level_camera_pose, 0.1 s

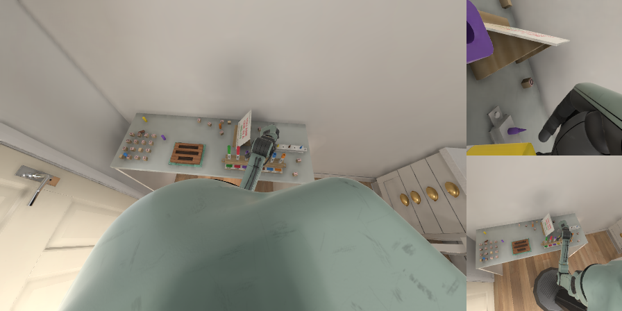R 219 712 463, 57 82 12, -7 -10 99, 8, tips 19 37 149, 21 76 150, 8 53 90, -13 49 80. Base. Head -33 62. Camera 775, 0 88 47, 100 0 0
R555678366557582512493490599008t500500500i500500500m500500500r500500500 B500500500 E500500

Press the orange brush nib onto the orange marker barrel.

R555681366557581512493490599008m499500500
